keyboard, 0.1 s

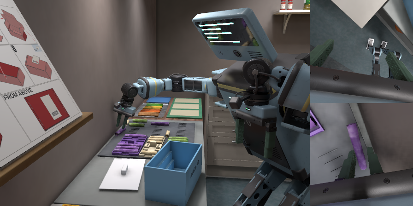R -190 466 1604, -26 96 8, -92 -27 28, 25. L 271 289 791, -1 100 0, -36 -1 93, 110. Base. Camera 519, 0 21 98, 100 0 0

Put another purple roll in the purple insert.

R> f6
